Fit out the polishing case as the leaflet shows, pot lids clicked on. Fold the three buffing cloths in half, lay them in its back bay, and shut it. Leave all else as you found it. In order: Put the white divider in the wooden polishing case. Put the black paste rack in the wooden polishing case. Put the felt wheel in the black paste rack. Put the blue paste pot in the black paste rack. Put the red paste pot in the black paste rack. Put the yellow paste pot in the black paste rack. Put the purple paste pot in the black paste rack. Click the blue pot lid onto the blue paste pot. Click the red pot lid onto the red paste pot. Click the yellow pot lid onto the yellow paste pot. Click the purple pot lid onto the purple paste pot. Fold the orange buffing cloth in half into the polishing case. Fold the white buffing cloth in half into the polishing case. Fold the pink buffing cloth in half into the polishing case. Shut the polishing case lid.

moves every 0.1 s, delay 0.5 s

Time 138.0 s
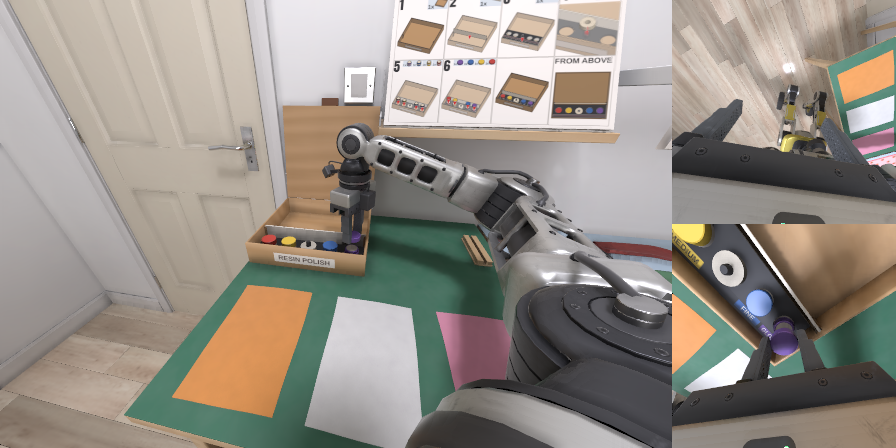C531 R512580360500600500559500581036e574546331 L410507240500600500574500567110e421480174 E458530

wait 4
R500502501
R500505501
R500506500
R500506500
R500506500
R500506500
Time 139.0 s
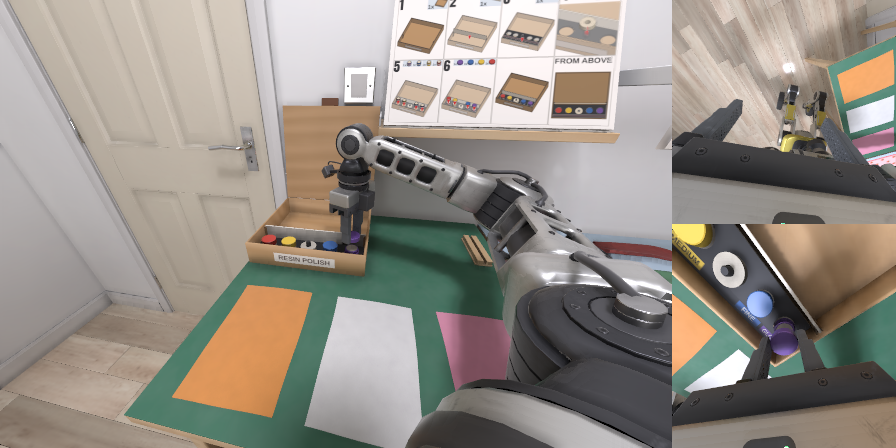C531 R512580360500600500559500581036e574546331 L410507240500600500574500567110e421480174 E458530

R500505500
R500505500
R500506500
R500506500
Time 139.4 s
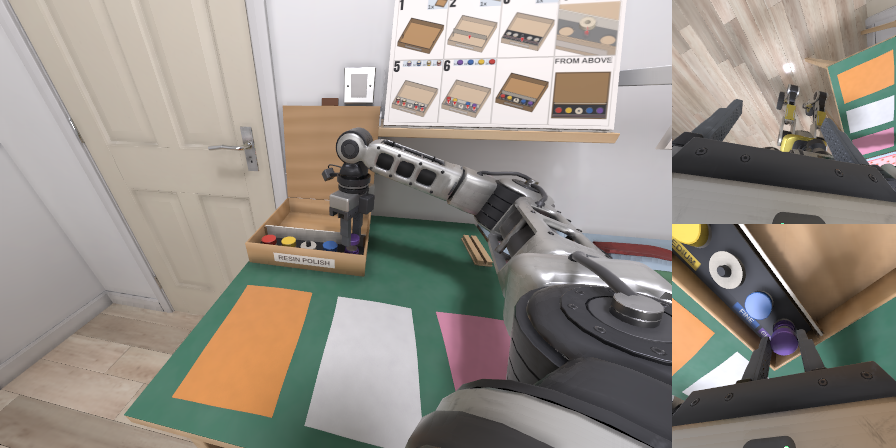C531 R512583360500600500559500581036e575547331 L410507240500600500574500567110e421480174 E458530

R500506500
R500505500
R500505500
R500505500
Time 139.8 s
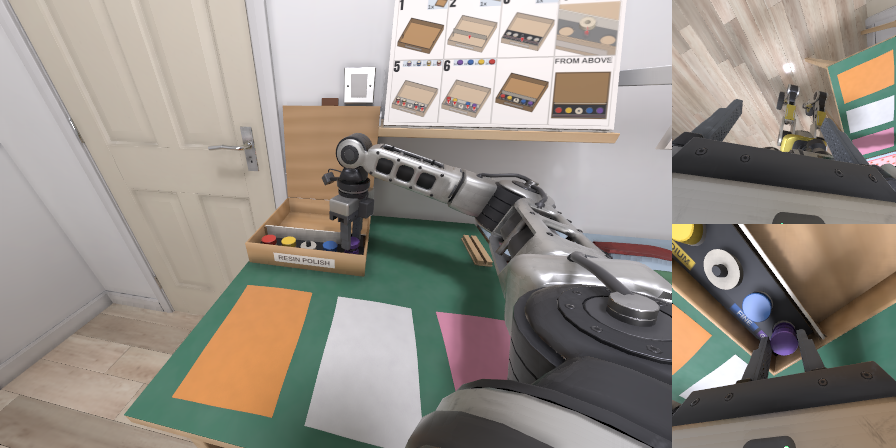C531 R512585360500600500559500581036e575547331 L410507240500600500574500567110e421480174 E458530

R500506500
R500505500
R500500500
hold
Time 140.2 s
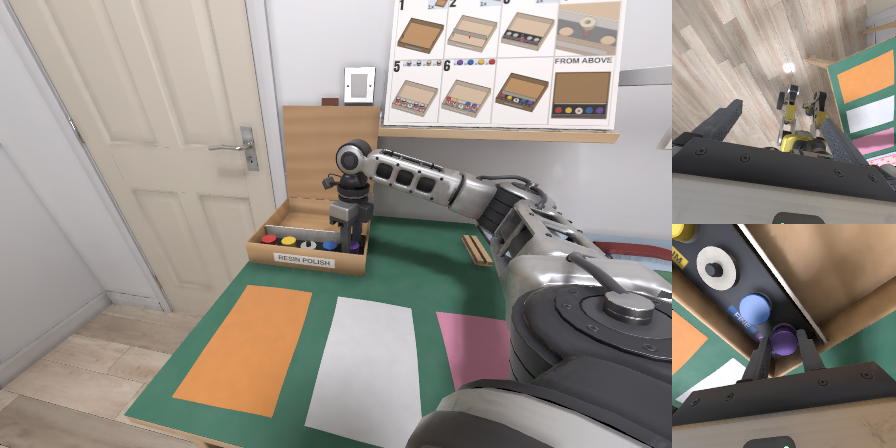C531 R512588360500600500559500581036e575548330 L410507240500600500574500567110e421480174 E458530

hold
hold
hold
hold
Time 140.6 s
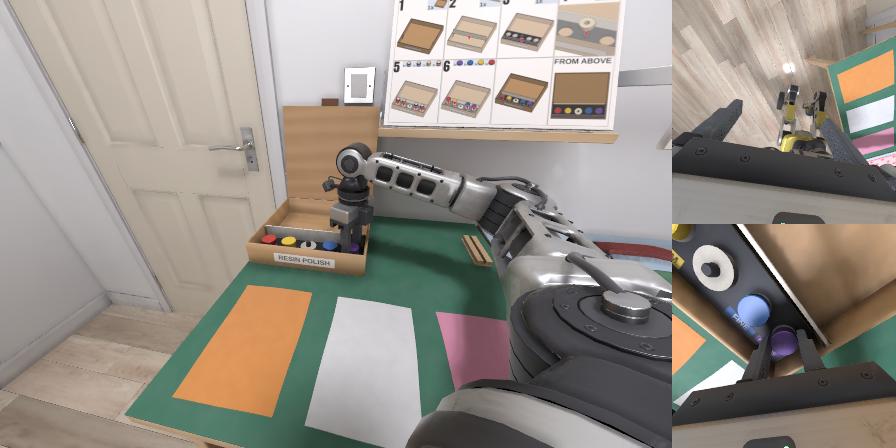C530 R512589361500600500559500581036e576548330 L410507240500600500574500567110e421480174 E458530

R500500500500500500490
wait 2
R500502500
R500504500
R500505500
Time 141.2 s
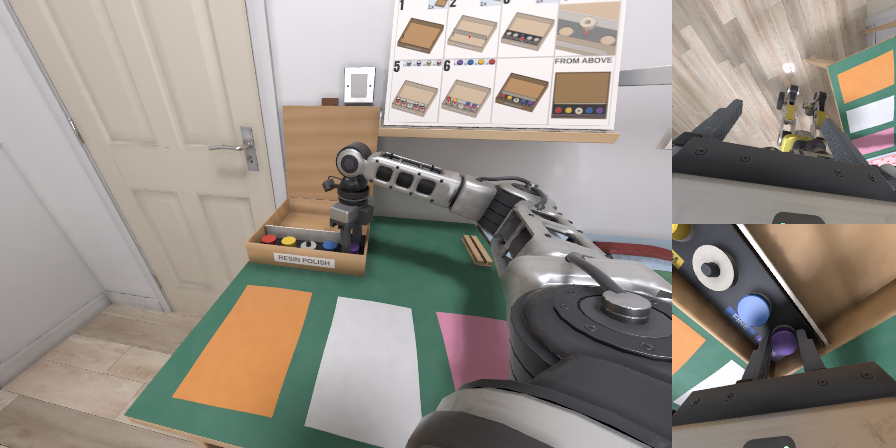C531 R512589360500600500559500581036e576548330 L410507240500600500574500567110e421480174 E458530

R500507500
R500509500
R500511500
R500513500
R500515500
R500516500
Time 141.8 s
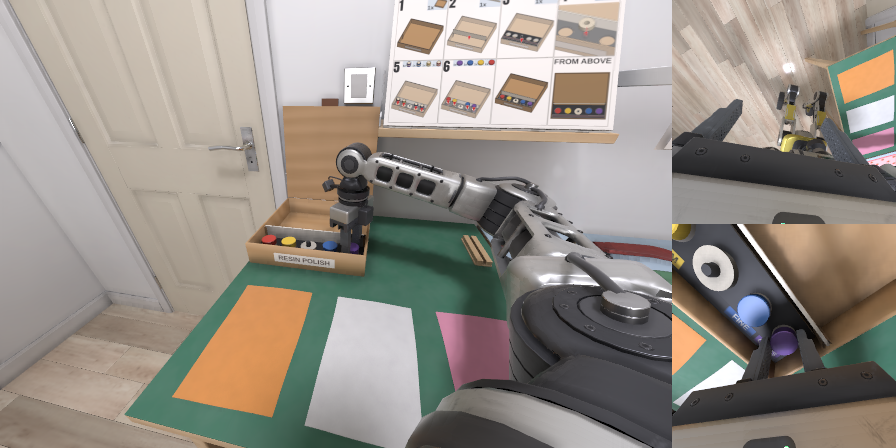C530 R512589361500600500559500581036e576548330 L411507240500600500574500567110e421480174 E458530

R500517500
R500517500
hold
hold
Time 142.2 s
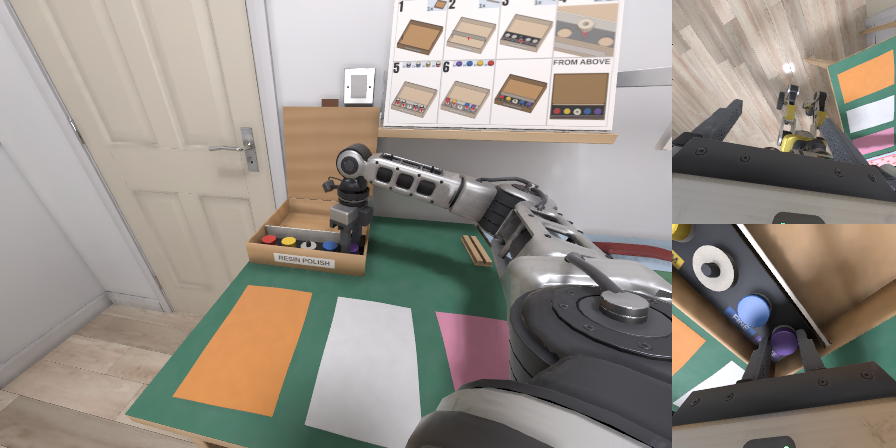C530 R512590361500600501559500581036e576548331 L410507240500600500574500567110e420480175 E458530

R501509500
R501504500
R501499500
R501494499
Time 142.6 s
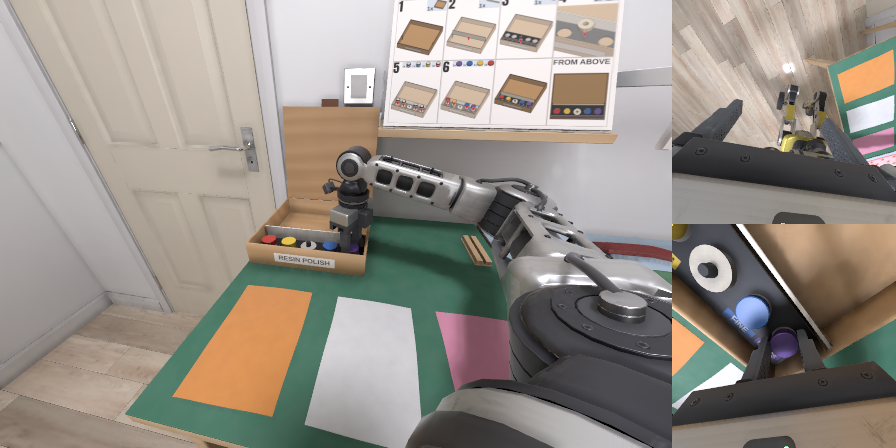C530 R512591361500600501559500581036e576549331 L410507240500600500574500567110e420480175 E458530

R500494500
hold
hold
R500503500
R500505500
